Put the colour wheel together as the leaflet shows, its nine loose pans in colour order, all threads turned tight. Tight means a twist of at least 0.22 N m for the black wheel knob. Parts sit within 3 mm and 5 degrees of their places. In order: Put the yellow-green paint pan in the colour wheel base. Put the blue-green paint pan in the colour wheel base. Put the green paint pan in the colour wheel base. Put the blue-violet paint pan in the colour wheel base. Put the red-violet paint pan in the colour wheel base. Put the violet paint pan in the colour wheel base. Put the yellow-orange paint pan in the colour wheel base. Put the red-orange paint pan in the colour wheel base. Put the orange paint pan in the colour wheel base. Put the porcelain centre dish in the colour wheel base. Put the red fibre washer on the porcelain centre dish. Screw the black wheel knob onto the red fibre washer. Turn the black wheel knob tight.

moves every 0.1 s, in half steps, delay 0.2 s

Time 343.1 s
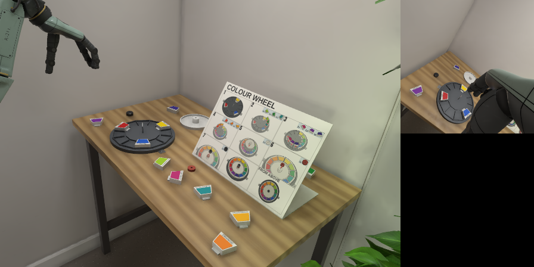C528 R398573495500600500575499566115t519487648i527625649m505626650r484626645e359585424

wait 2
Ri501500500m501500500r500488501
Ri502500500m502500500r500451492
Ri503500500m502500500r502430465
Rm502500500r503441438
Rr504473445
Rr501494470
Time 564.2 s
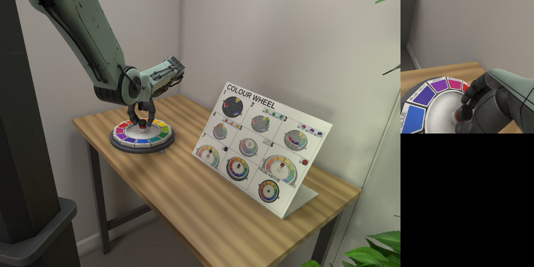C528 R449635523500600500405500531037t519528649i531584650m508584650r487548579e451566436

R500498500498448500500
R500498500500456500500
R498498500500460500500
R500498500498472500500
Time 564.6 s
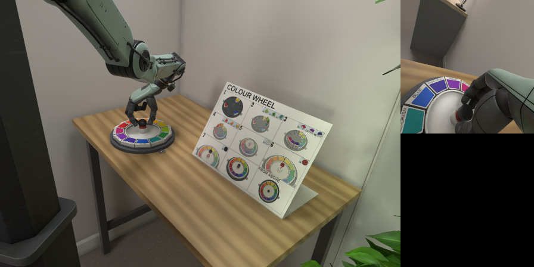C528 R449635523500600500401500487037t519528649i531584650m508584650r487548579e454553453

R500498500
hold
R500500500500500500500
hold
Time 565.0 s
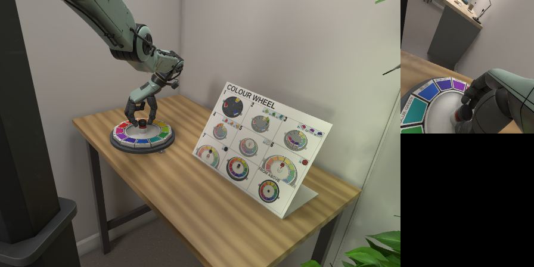C528 R449635523499600500404499470037t519528649i531584650m508584650r487548579e455544462

hold
R500500500500504498500t500501500i500498500
R500500500500508498500t500504500i500495500m500496500
R500500498502512500500t500508500i500494500m500493500
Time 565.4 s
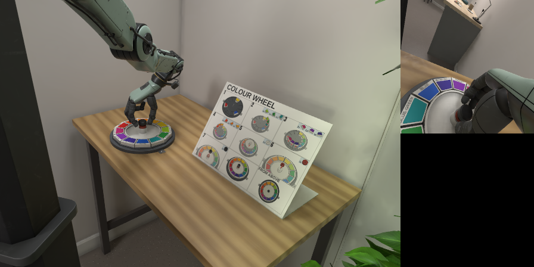C528 R449634523500600500404500471037t519528649i531584650m508584650r487548579e455544462

R500500498502520500500i500494500m500490500
R500500498500536500500i500494500m500495500
R500500500500550500500t501505499i499496499m500498499
R502502500500560500500t503518495i498491497m499494497r500501497
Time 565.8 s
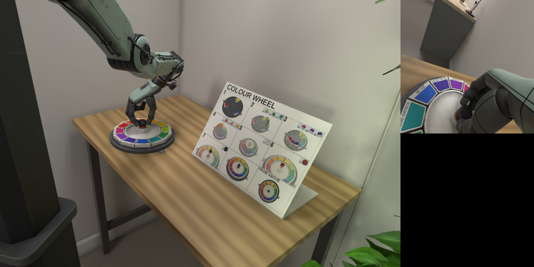C528 R449634523500600500401501484026t519533649i531579651m508578650r487548579e454550456

R502502500500568500500t504529490i497486495m499488494r500500496
R500500500502572500500t504530489i498485495m499487494
R500500500502574500500t504531488i497482494m500485494r500500497
R500500500502574500500r500500497
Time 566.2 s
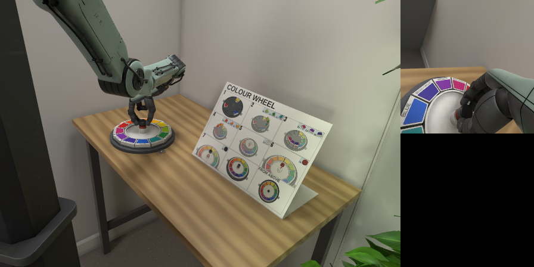C528 R449635523500600499407501537023t519536648i531578650m508577649r487548576e451565437

R498500500502572500500t504531489i497482494r500500497
R498500500502570500500r500501497
R500500500500568500500t504530489m499486494r500501497
R500500500500566498500t504528490i497485495m499487495r500501497
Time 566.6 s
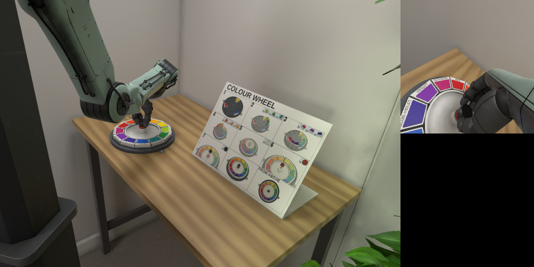C528 R449635523500600500436500576022t519535648i532577650m508577649r487548572e446572424

R500500502502562498500t504526491m499488495r500501497
R500500502502556498500t504525492i497486496m500489496
R500498502500554500500r500502498
R500500502500554500500
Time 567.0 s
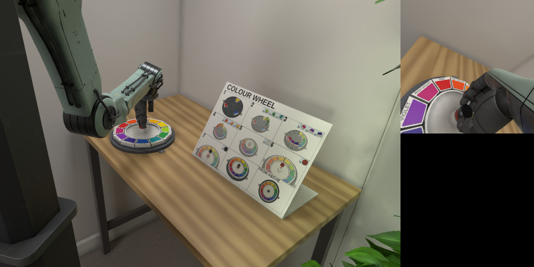C528 R449635523500600500484500599022t519535648i532577650m508577649r486550568e439577411

R500500502500552498500
R500500500500552498500t503525492i497487496m500491496
R500500500500552500500t503524492
R500500500500552500500
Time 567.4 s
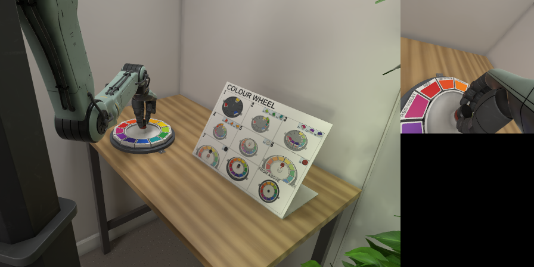C528 R449635523500600500524500597023t520535649i532577650m508576649r486552567e436578407

R502500502500556500500
R502500500500558498500t503526492i498486496m499490496
R500500500500560498500
R502500502500564500500t503527491i497485495m500489496
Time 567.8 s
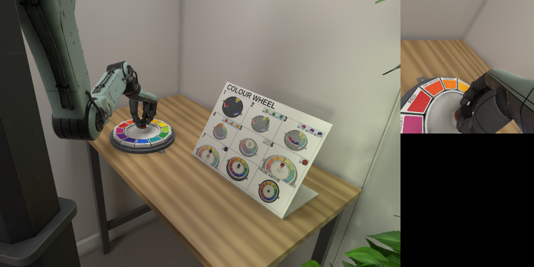C528 R449635523500600501562499579023t520535648i531577650m508576649r486552567e433578410

R502500502498568500500
R502500502498570500500
R502500500498572500500t503526492i498486496m499490496
R502500500498574500500
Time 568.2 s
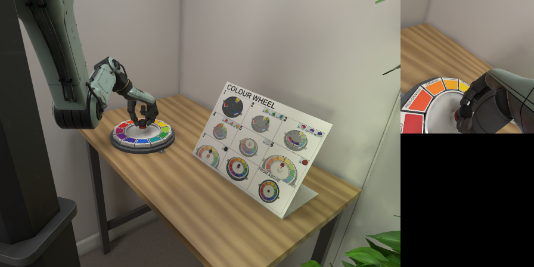C528 R449635523500600501592500539023t519534649i531577650m508576649r486552567e430574421

R502500500498574500500
R502500500498572500500
R502500500496572500500t504525492i497488496m500491496
R502500500496570502500
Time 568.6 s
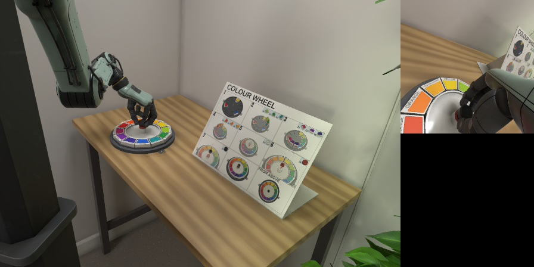C528 R449635523501600502599500484022t518534649i532576650m507576649r486552567e427566438

R502500500498566502500t504524493
R502500500498558502500
R502498498498550502500t505525492i498487496
R502498498498544502500
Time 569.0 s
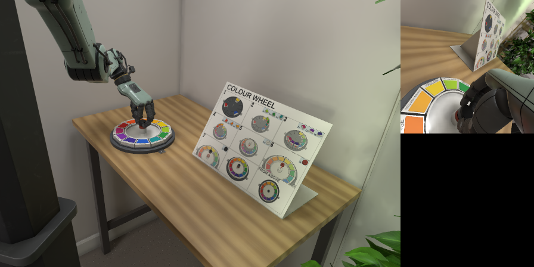C528 R449635524501600501583500444023t518535648i531577650m507576649r486552567e427557452

R502498498498526502500
hold
R502498498
hold
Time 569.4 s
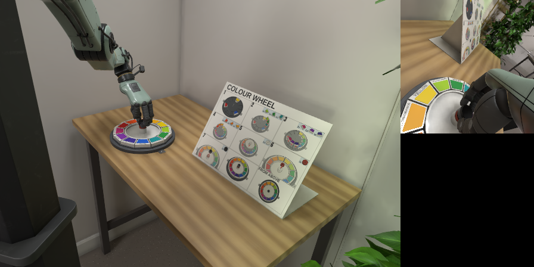C528 R449635524501600501566500425023t518535648i531577650m507576649r486552567e429546463

Rt503518495i498491497m500493497
R502500498498498502500t501505499i499497499m500498499
R502500498498490502500t500499500i500501500m500501500
R502498498500472502500
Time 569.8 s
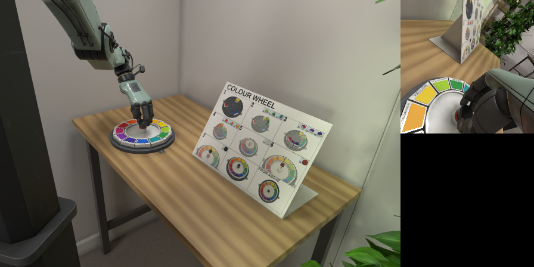C528 R449635524501600500566500425024t518534649i531577650m507577649r486552567e429546464

R502500498500458500500i500501500m500501500
R500502498500450500500t500500499i500501500m500501500
R498502498498440500500t500498500i500504500m500503500
R500502498500432500500t500495500i500506500m500507500r500498504
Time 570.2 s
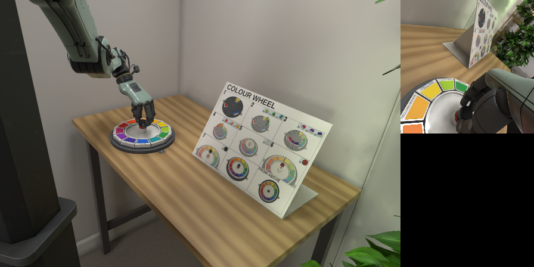C528 R449634524501600500582500442028t519531649i531578650m507578650r486552567e428553456

R500502496500428500500m501505500r500497507
R500502496500426500500t500498500r500498509
R500502498500424500500r500499507
R500504498500424500500t501501500r500500505
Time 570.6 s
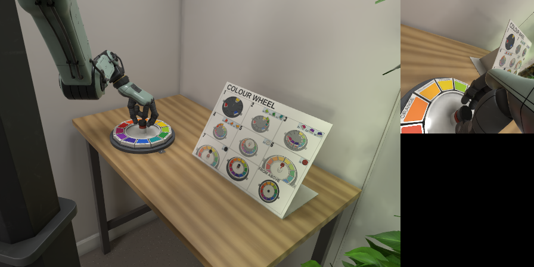C528 R449634524500600500600500497038t519527649i531584650m508584650r487549574e428568435

R500504500502426500500
R500502500502426502500r500500502
R500502498500428502500
R500502498500432502500
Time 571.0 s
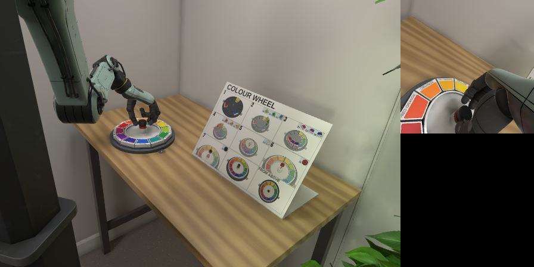C528 R449634524501600500586500552037t520528649i531584650m508584650r487549579e431575418

R500502500502438502500
R500502500502442502500
R500502500502444502500
R500502500500446502500
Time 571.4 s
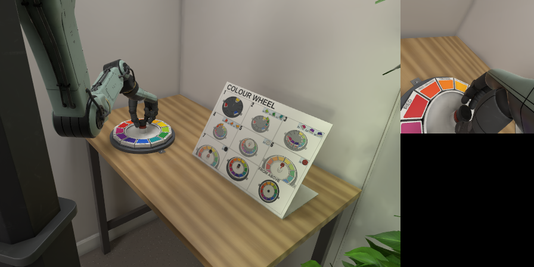C528 R449634523501600500552500585037t520528649i531584650m508584650r487549580e434578409

R500502500500446502500
R500500500502446502500
R500500500502448502500
R500500500500448502500
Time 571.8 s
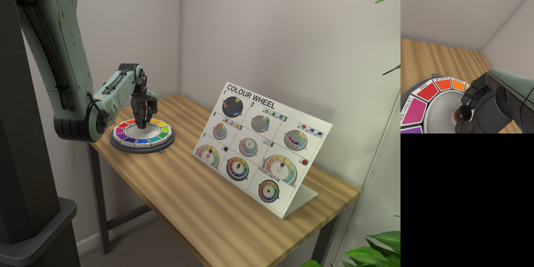C528 R449634523501600500513500599037t520528649i531584650m508584650r487549580e436578408

R500500500500446500500
R500502500500444500500
R500502500498442502500
R500500500498438502500
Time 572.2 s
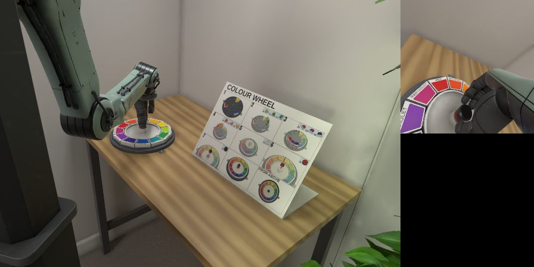C528 R449634523501600501472500596037t520528649i531584650m508584650r487549580e440577412

R500498502498434502500
R500500500498430502500
R500500500498428502500
R502500500498426502500
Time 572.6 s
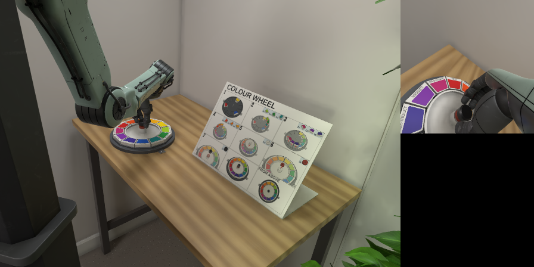C528 R449635523501600501429500571037t520528649i531584650m508584650r487549580e446572424

R500498500498426500500
R500498500498428500500
R500498500498430500500
R500498500498438500500
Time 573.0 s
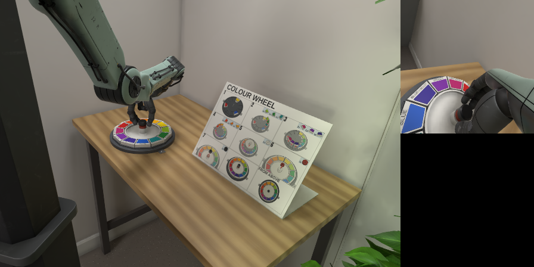C528 R449635523501600501404500529037t520528649i531584650m508584650r487549580e451566437

R498498500498448500500
R498498500498454500500
R500498500498460500500
R500498500498478500500
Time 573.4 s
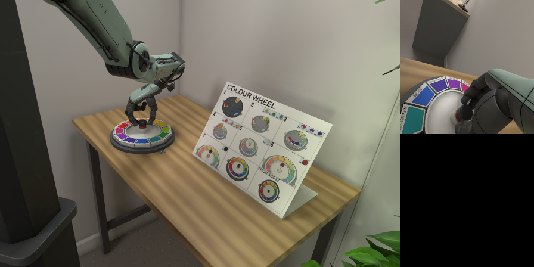C528 R449635523500600501402500480037t520528649i531584650m508584650r487549580e454550456

hold
R500500498
hold
hold
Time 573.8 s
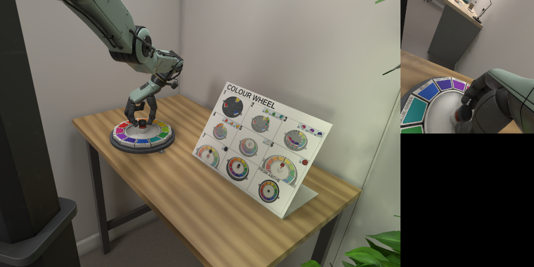C528 R449634523500600500404500470037t520528649i531584650m508584650r487549580e455545461

R500500500500502500500t500501500i500498500
R500502500500506500500t500505500i500495500m500496500
R500502500500514500500t500508500i500494500m500493500
R500500500500522500500t500505500i500494500m500490500
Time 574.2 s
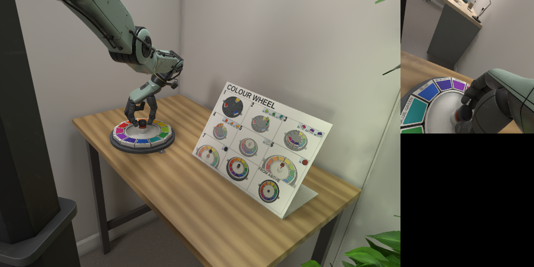C528 R449635523500600500404500473034t520529649i531582650m508583650r487549580e455546460

R500500500500536500500t499500500i500494500m500495500
R500500500500550500500t501506498i499496499m500498499
R502502500502560500500t502520494i498492497m500493496r500500497
R502502500502568500500t504531489i498487495m499487494
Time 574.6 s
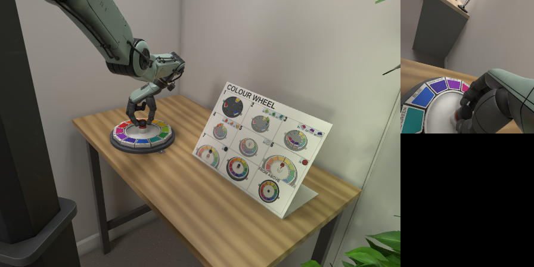C528 R449635523500600499400500493027t519531649i531577651m508578651r487549580e454552454

R500500500502572500500t504532489i498485495m499486494r500500496
R500500500500572500500m499485494r500500497
R500500500500574500500t504531489i497485495r500500497
R500500500502574498500r500500497
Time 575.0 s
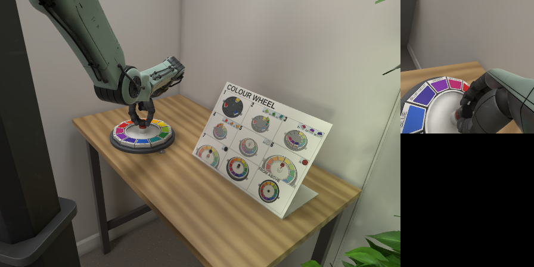C528 R449635523500600499413500550023t519535648i531577650m507578649r487549575e449568432

R500500500502570498500r500501497
R500500502502568500500
R500500502502566500500r500501497
R500500502502560500500
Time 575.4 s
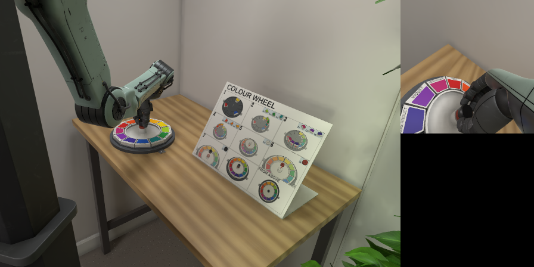C528 R449635523500600500446500584023t519535648i531577650m507578649r487549572e444574420

R500500502500556500500t503530489i498485495m500486494r500501497
R500500502500554498500
R500500502500554498500
R502500502500552500500r500501499
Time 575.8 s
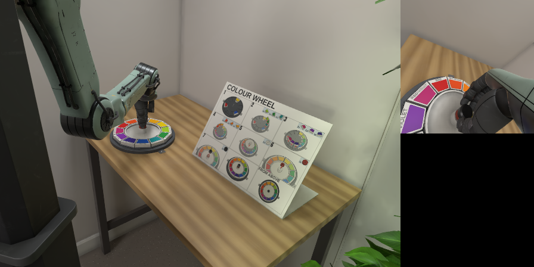C528 R449635523500600500489500599023t520535648i531577650m507577649r486551569e439577411

R502500502500552500500
R502500502500552498500
R502500502500552498500
R502500502500556500500
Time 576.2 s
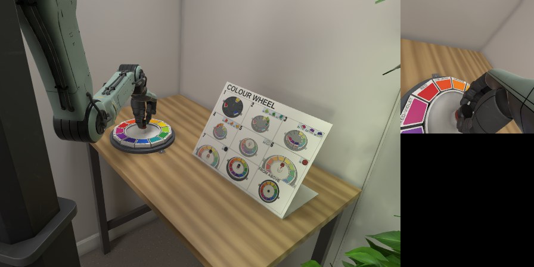C528 R449635523500600500534500594023t520535648i531576650m507577649r486552568e435578407

R502500502500558500500t503529490m500487495
R502500500498560498500
R502500500498564498500
R502500502498568500500
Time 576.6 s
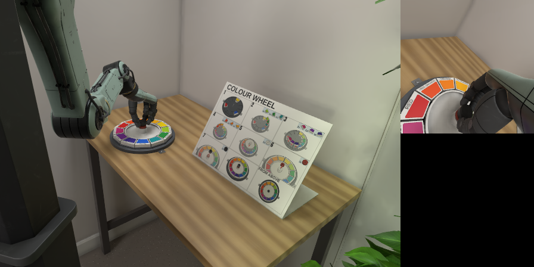C528 R449635523500600501570499571023t519535648i531576650m508578649r486552568e433577412

R504500500498572500500
R504500500498572500500t504528491i498487496
R504500500498574498500
R502500500496574500500
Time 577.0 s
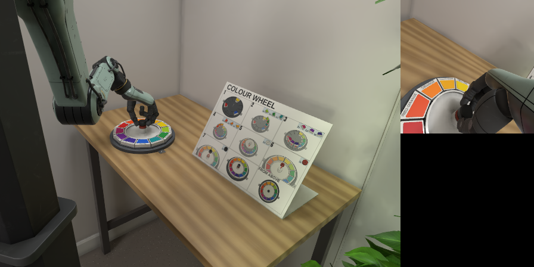C528 R449635523500600502597500526023t519535648i531576650m508577649r486552568e429573425

R502500500496574500500i497488496m500488495
R504500500496572500500
R502498498496570500500t506527491
R502500498498566500500
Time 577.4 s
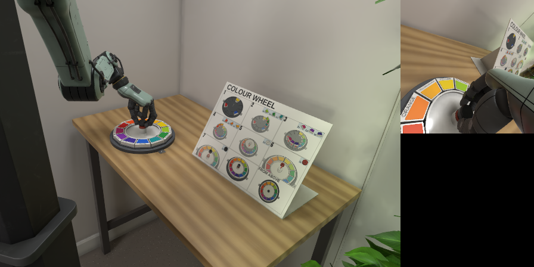C528 R449635524500600501596500471023t518534648i531576650m508578649r486552568e427563443

R502500498498556502500
R502498498496550502500t506529490m499487494
R502498500496544502500
R502498498498526502500
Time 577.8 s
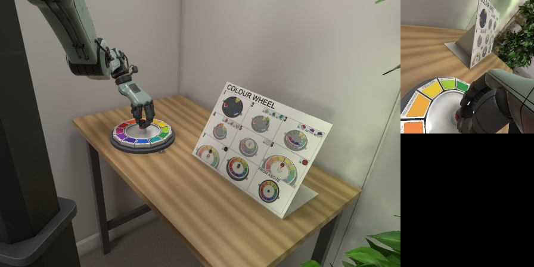C528 R449635524501600502577500437023t519534648i531576650m508578649r486552568e428554455

R502498498498510502500t506530490i498486496
hold
Rt506530489i498485495m500486494
Rt504523493i498489497m500489496
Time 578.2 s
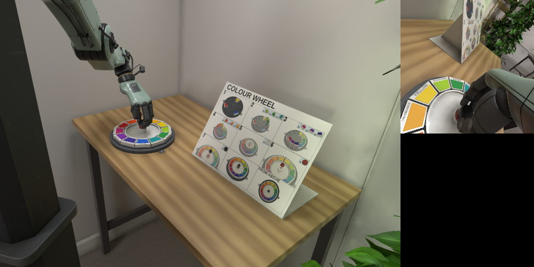C528 R449635524501600501566501425023t519535648i531576650m507578649r486552568e429546463

R502498498498496500500t501508498i499496499m500496499
R502498498498490500500t500499500i500501500m500501500
R502500498498476500500
R502500498498460502500i500501500m500501500
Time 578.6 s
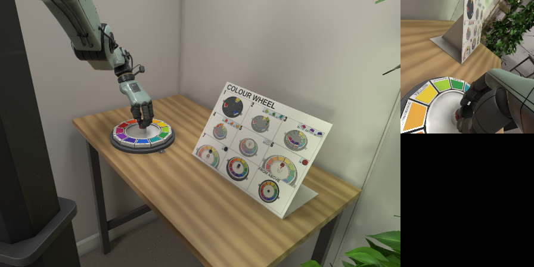C528 R449635524501600501568500427025t519533649i531577650m507578650r486552568e429547462

R500500496498450502500t500500499i500501500m500501500
R500500496498442500500t500498500i500503500m500503500
R500502496500436500500t499495500i500506500m500505500r500499503
R500502494500430500500m501504500r500499506
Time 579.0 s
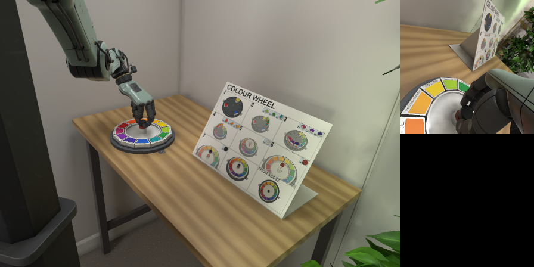C528 R449634524500600500590500456029t520531648i531579650m507580650r486552568e427558450

R500502494500426500500m501502500r500499506
R500502498500426500500r500499507
R500504498500426500500t500501500r500499506
R500502498500426500500r500498505
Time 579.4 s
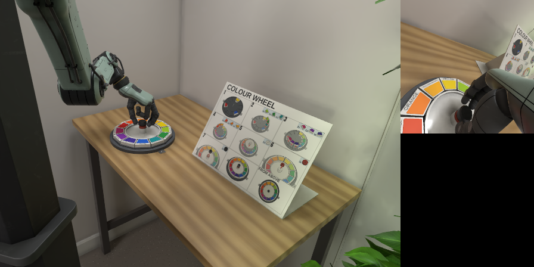C528 R449634523500600500600500502037t519527649i531584650m508584650r487550574e428568436

R500502498502426500500
R500502498502428500500
R500504498500432500500
R500502498500436500500
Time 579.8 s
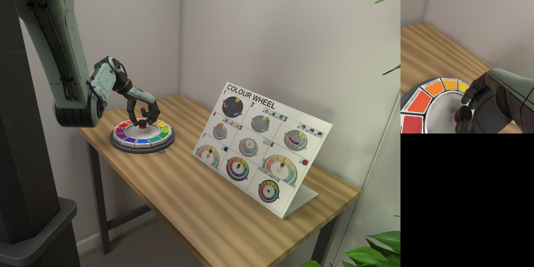C528 R449634523501600500580500560037t519528649i531584650m508584650r487548579e432576416

R500502500500440502500
R500502500500444502500
R500502500500446502500
R500502498500446502500
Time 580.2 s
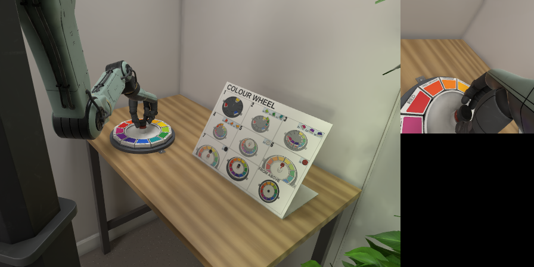C528 R449634524501600500549500587037t519528649i531584650m508584650r487548579e434578410

R502502498500446502500
R502502500500448502500
R500502500500448502500
R500500500500446502500
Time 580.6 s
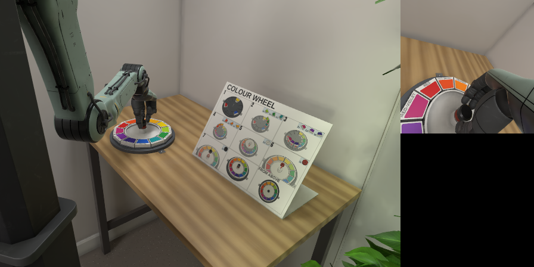C528 R449635523501600500505500600037t519528649i531584650m508584650r487548579e437578408

R500500500500444502500
R500500500500442502500
R500502500498438502500
R500500500498436500500
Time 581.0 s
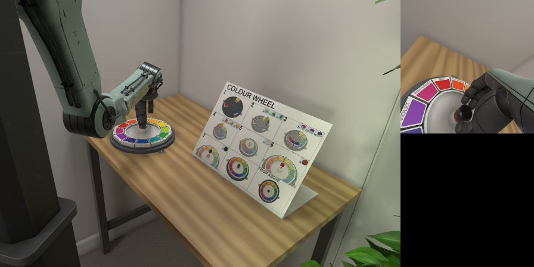C528 R449635523501600501463500593037t519528649i531584650m508584650r487548579e441576414

R502500500498432500500
R500500500498428502500
R500498502498426502500
R500500500498426500500
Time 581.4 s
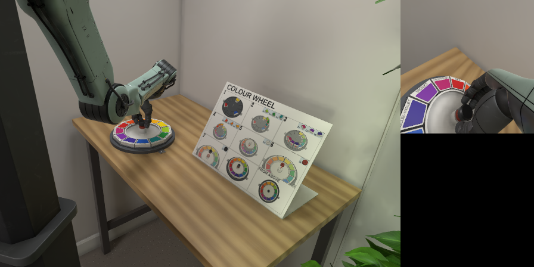C528 R449635523501600501422500562037t519528649i531584650m508584650r487548579e447571427

R500500500498428500500
R500498500498430500500
R500498500498434500500
R500498500498444500500
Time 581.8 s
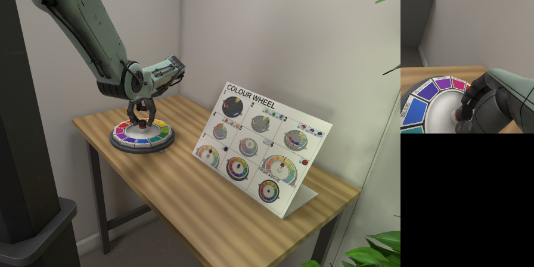C528 R449635523501600501401501512037t519528649i531584650m508584650r487548579e453560444

R500498500498452500500
R498498498498458500500
R500498498498476500500
R500498500
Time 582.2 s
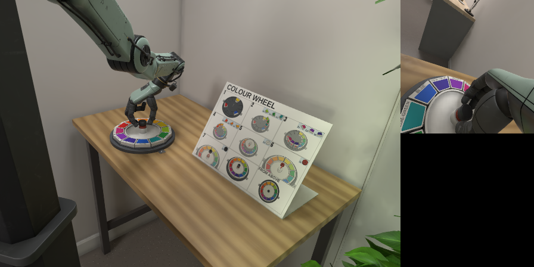C528 R449635523500600501404500474037t519528649i531584650m508584650r487548579e455547459

hold
hold
R500500498500502498500t500502500i500498500m500499500
R500500498500506498500t500505500i500494500m500495500
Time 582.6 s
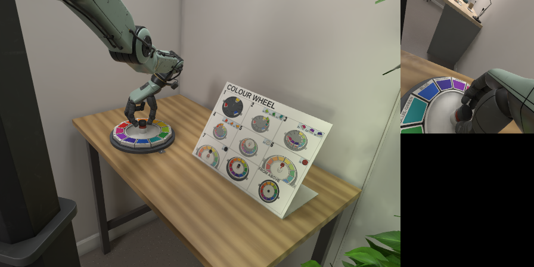C528 R449635523500600500404500471037t519528649i531584650m508584650r487548579e455545461

R500502498498512500500t500508500m500492500
R500500500498520500500t500504500i500494500m500496500
R500500500500536500500t500499500i500495500m500495500
R500502498502550500500t501507498i500496499m500498499
